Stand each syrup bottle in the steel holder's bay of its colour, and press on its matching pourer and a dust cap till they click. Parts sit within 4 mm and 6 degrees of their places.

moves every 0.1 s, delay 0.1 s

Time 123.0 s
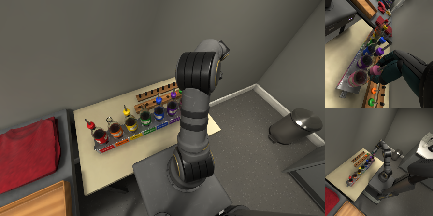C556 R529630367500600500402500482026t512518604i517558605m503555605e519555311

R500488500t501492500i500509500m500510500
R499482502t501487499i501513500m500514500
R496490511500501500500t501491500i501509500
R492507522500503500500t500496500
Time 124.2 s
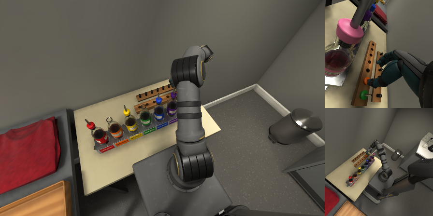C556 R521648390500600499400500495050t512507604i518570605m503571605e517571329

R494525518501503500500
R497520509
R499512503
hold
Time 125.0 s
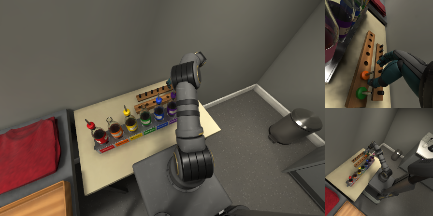C556 R518660397500600500400500500048t512509604i518569605m503570605e518581335

R501536500t500505500m500495500
R500534500t500505500i500495500m500495500
R500526500m500495500
R500515500t500504500i500496500m500495500
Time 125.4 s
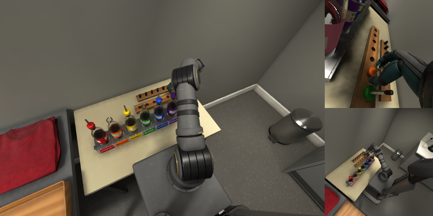C556 R518672397500600500400500500035t513515604i517562605m504563605e519587338

R500506500t500504500i500496500m500495500
Rt500504500i500496500m500495500
Rt500504500i500496500m500495500
Rt500504500i500496500m500495500
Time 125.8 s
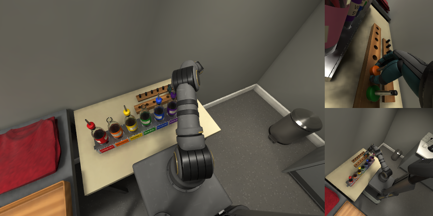C556 R518674397500600500400500500027t513518604i517558605m504557605e519588338

Rt500504500i500496500m500495500
Rt500499500i500501500m500495500
Rt501510498i500495499m500498499
Rt502520495i500489497m500496498
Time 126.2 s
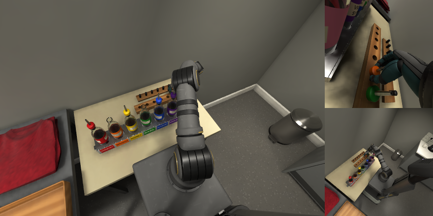C556 R518674397500600500400500500025t513518605i518556605m503553606e519587338

Rt502527491i500485495m500493497
R501499500m500492496
R500494500t502525491i499483494m501490496
R500486500e496494497
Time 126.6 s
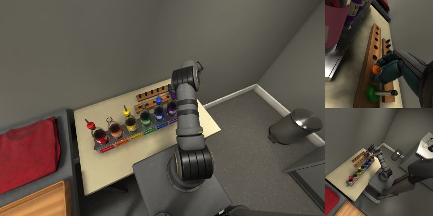C556 R518673397500600500400500500020t512521604i519555605m503554605e519587338

R500475500e495488495
R499466499
R494455497
R488449493
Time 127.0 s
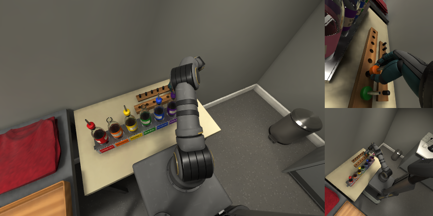C556 R518664397500600500400500500020t512521604i519555605m504554605e518584336

R477447486
R468451480
R458461474
R452470471e479468465
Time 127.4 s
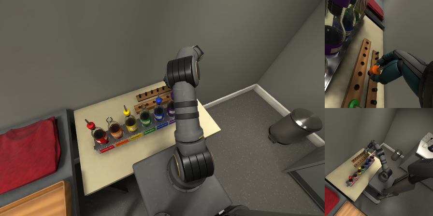C556 R510646392500600501400500500020t512521604i519555605m504554605e514571328

R448478468t504525491
R446481467
R447483465
R448483463
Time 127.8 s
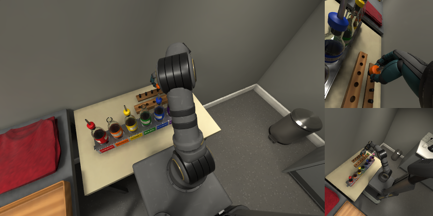C556 R491638381500600501400500500020t513521604i519555605m504554605e507559315

R451483461
R452483459
R454483457
R456483455
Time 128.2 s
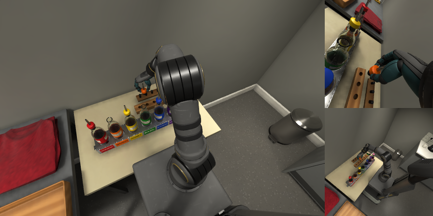C556 R471631364500600500400500500020t513521604i519555605m504554605e508550298

R459483453
R461483451
R462483450
R464483449
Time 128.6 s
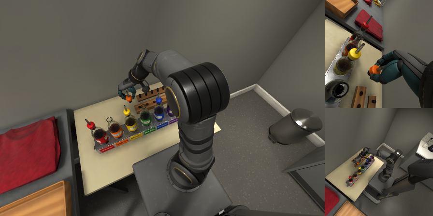C556 R456625347500600500400500500020t513521604i519555605m504554605e515546287

R466484451
R468485454
R472488461
R477492468
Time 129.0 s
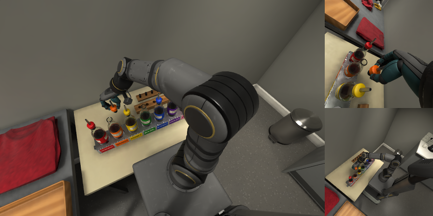C556 R445620330500600501400500500020t513521604i519555605m504554605e521545280

R486501479
R494508490
R499509498
hold
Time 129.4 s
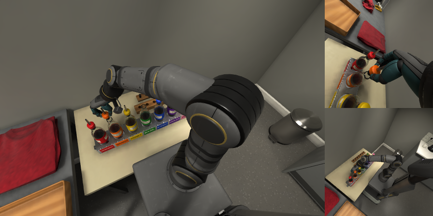C556 R441622324500600500400500500020t513521604i519555605m504554605e521545280

hold
hold
R501502502
R501504503
R501507503
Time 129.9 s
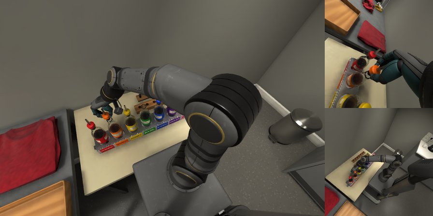C556 R441622325500600500400500500020t513521604i519555605m504554605e521545280

R501509503
R501511502
R501512502
R500513501
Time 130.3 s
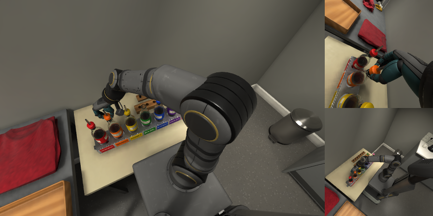C556 R441626325500600500400500500020t513521604i519555605m504554605e519545281

R500513501
R500514501
R501513501
R501511500
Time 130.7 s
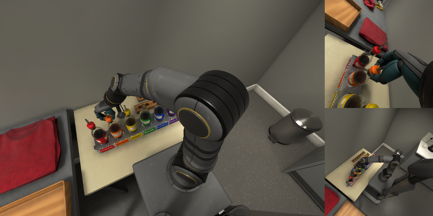C556 R441630326499600500400499500020t513521604i519555605m504553605e517545282

R501513500
R501513500
R501513500
hold
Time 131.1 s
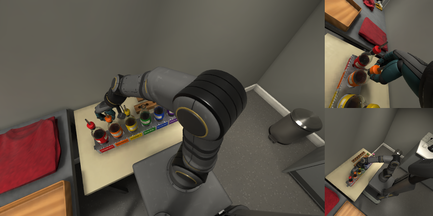C556 R441631326499600501400499500020t513521604i519555605m504553604e516545283

R501511500
R501505500
R501499500
R501496500
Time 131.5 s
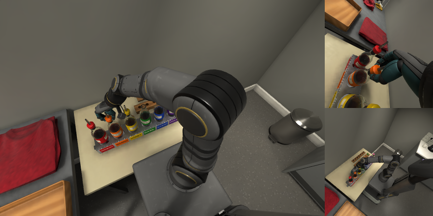C556 R441631326499600500400499500020t513521604i519555605m504553604e516545283

R501493500
hold
R500494501
hold
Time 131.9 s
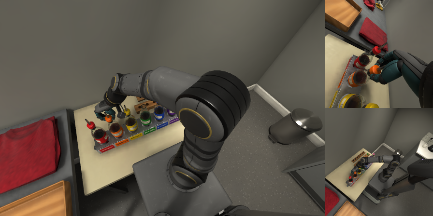C556 R441629325500600500400500500021t514521604i519555605m504553605e518545282

hold
hold
R501500500t501520494i498488496m500494497
R501502500t500507499i499496499m500498499
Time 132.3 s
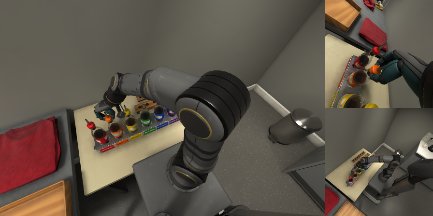C556 R441629325500600500400500500021t513521604i519555605m504553605e518545282

R501503501t500499500i500501500m500501500
Rt500499500i501501500m500501500
R501499501t500499500i501502500m500502500
R500496500t500498500i500502500m500502500
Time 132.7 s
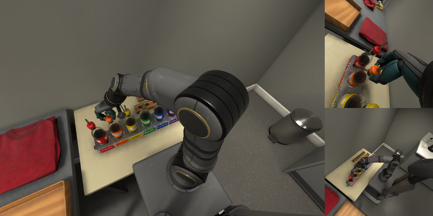C556 R441630326500600500400500500025t513518605i519557605m504555605e517545282

R500487501t500496500i500505500m500507500
R501478504t500490499i499510500m500512500
R504480519t500489499i499511500m500513500
R506489536500501500500t500494500i499508500m500509500
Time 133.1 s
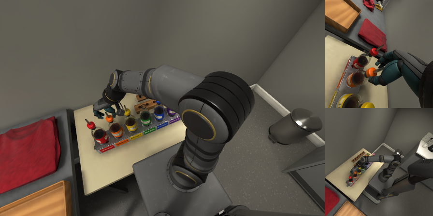C556 R441624327500600500400500500044t513510604i519566605m504566605e519545281

R508501552
R509507560500502500500
R515510563500502500500
R521511562500503500500e472512529
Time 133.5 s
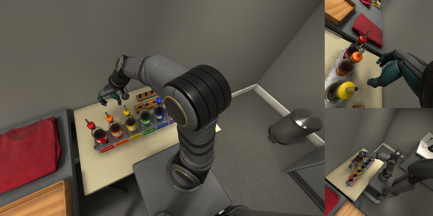C556 R444625344500600500400500501050t513508604i518570605m504570605e513546287

R530512557500503500500
R537513552501503500500
R545513546501503500500
R550513541500503500500
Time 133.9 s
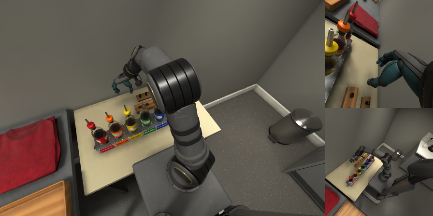C556 R457630366500600500400500505050t513508604i518570605m504570605e504552299

R555513535500503500500
R557513531500503500500
R558513529500503500500
R558512528500503500500e506512525
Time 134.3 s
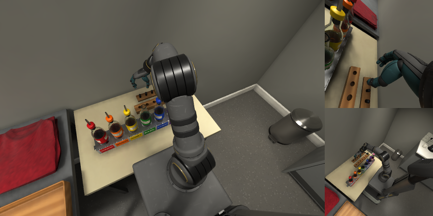C556 R474634376500600500400500508050t513508604i518570605m504570605e505554306

R559512528500503500500e507515526
R559512528500503500500
R559513528500503500500
R559513528500503500500
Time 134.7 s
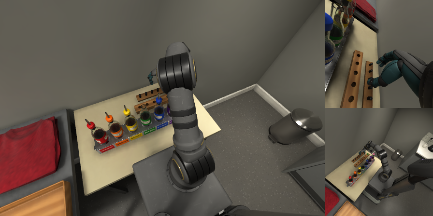C556 R498639388500600500401500512050t513508604i518570605m504570605e509561318

R558513528501503500500
R558513527
R555517526500502499500
R550523524500502499500
